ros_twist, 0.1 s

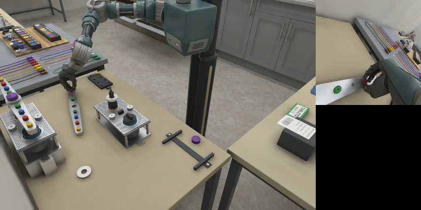R 606 -120 836, -2 0 -100, 68 -73 -1, 9, tips 13 33 124, 24 58 126, 6 56 125, -10 42 59, -22 40 54. Base. Camera 666 937 1458, -36 -71 -60, -89 46 -1

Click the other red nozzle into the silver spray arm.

twist: {linear: {x: -0.009, y: 0.009, z: 0.020}, angular: {x: 0.00, y: 0.00, z: 0.00}}
gripper: {position: 0.019}
thumb: {thumb_x: 0.010, thumb_y: -0.026, thumb_z: 0.001}
index: {index_x: -0.009, index_y: 0.049, index_z: -0.009}
middle: {middle_x: 0.000, middle_y: 0.050, middle_z: 0.000}
ring: {ring_x: -0.003, ring_y: 0.003, ring_z: 0.016}
little: {little_x: -0.009, little_y: 0.001, little_z: 0.014}
cmd_vel: {linear: {x: 0.000, y: 0.000}, angular: {z: 0.00}}
